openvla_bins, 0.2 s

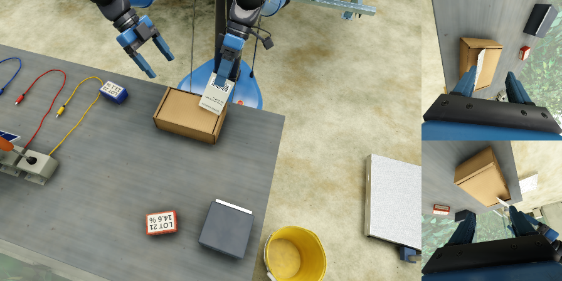R -145 -217 706, 53 67 52, 58 -73 36, 70. L 33 -178 713, -31 84 45, -19 41 -89, 60. Base. Camera 1537, 0 -45 -90

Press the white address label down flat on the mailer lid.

128 128 128 128 128 128 190 128 128 129 128 128 128 164 128 128 128
